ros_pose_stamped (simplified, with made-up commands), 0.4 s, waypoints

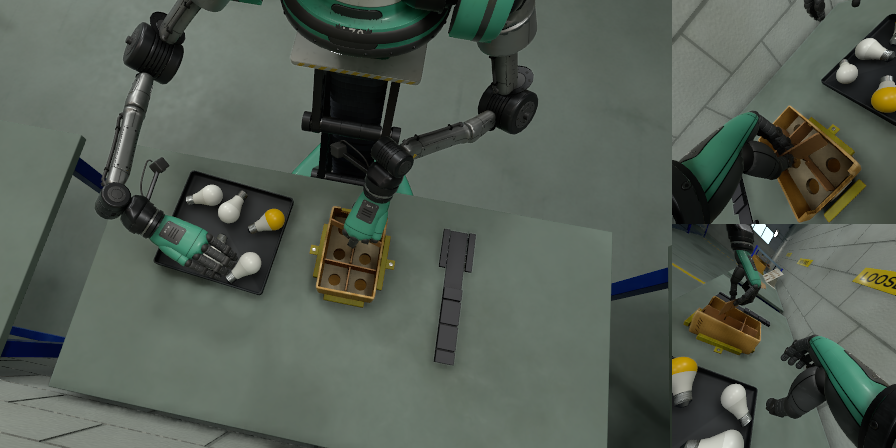R 492 -204 1030, 10 36 -93, 24 89 37, 64, tips 15 7 125, 21 86 126, 4 87 125, -12 87 122, -28 89 109. L 378 67 987, 0 0 -100, -97 26 0, 0, tips 15 -39 124, 24 -52 126, 7 -52 125, -10 -43 56, -22 -42 51. Base. Camera 651 85 1941, -28 -6 -96, -20 98 -1
right_pose: {position: {x: 0.4919, y: -0.2037, z: 1.0299}, orientation: {x: 0.130, y: 0.973, z: 0.189, w: 0.027}}
right_gripper: {position: 0.0638}
right_thumb: {thumb_x: 0.0150, thumb_y: 0.0075, thumb_z: 0.1245}
right_index: {index_x: 0.0210, index_y: 0.0859, index_z: 0.1257}
right_middle: {middle_x: 0.0041, middle_y: 0.0867, middle_z: 0.1254}
right_ring: {ring_x: -0.0124, ring_y: 0.0873, ring_z: 0.1217}
right_little: {little_x: -0.0276, little_y: 0.0888, little_z: 0.1093}
left_pose: {position: {x: 0.3784, y: 0.0673, z: 0.9872}, orientation: {x: 0.609, y: -0.794, z: 0.000, w: 0.000}}
left_gripper: {position: 0.0000}
left_thumb: {thumb_x: 0.0152, thumb_y: -0.0388, thumb_z: 0.1238}
left_index: {index_x: 0.0237, index_y: -0.0521, index_z: 0.1257}
left_middle: {middle_x: 0.0071, middle_y: -0.0523, middle_z: 0.1252}
left_ring: {ring_x: -0.0105, ring_y: -0.0432, ring_z: 0.0556}
left_little: {little_x: -0.0222, little_y: -0.0421, little_z: 0.0511}
base: {forward: 0.0000, left: 0.0000, turn_left: 0.000}

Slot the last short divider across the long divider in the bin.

right_pose: {position: {x: 0.4919, y: -0.2036, z: 1.0301}, orientation: {x: 0.130, y: 0.973, z: 0.189, w: 0.027}}
right_gripper: {position: 0.0642}
right_thumb: {thumb_x: 0.0152, thumb_y: 0.0068, thumb_z: 0.1244}
right_index: {index_x: 0.0210, index_y: 0.0857, index_z: 0.1256}
right_middle: {middle_x: 0.0041, middle_y: 0.0865, middle_z: 0.1253}
right_ring: {ring_x: -0.0124, ring_y: 0.0872, ring_z: 0.1217}
right_little: {little_x: -0.0275, little_y: 0.0895, little_z: 0.1091}
left_pose: {position: {x: 0.3788, y: 0.0669, z: 0.9845}, orientation: {x: 0.608, y: -0.794, z: 0.007, w: -0.004}}
left_thumb: {thumb_x: 0.0172, thumb_y: -0.0498, thumb_z: 0.1208}
left_index: {index_x: 0.0220, index_y: -0.0473, index_z: 0.1236}
left_middle: {middle_x: 0.0058, middle_y: -0.0473, middle_z: 0.1226}
left_ring: {ring_x: -0.0107, ring_y: -0.0435, ring_z: 0.0553}
left_little: {little_x: -0.0218, little_y: -0.0421, little_z: 0.0513}
base: {forward: 0.0002, left: 0.0000, turn_left: 0.000}
